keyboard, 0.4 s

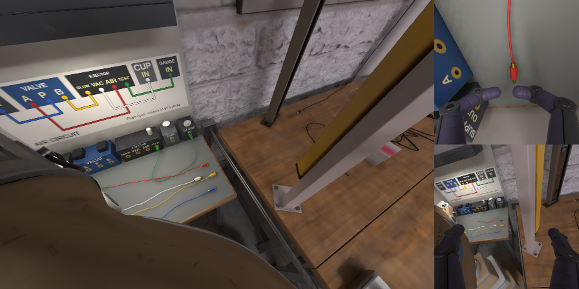R 331 127 12, -49 44 76, 87 27 41, 126, tips 0 -74 146, 0 74 147. L -616 608 253, -23 97 12, 21 17 -96, 16, tips 0 17 130, 0 -16 131. Base. Head 27 51. Camera 671, 0 78 63, 100 0 0

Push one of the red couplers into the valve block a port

L> a7 f4 s2 q1 l1
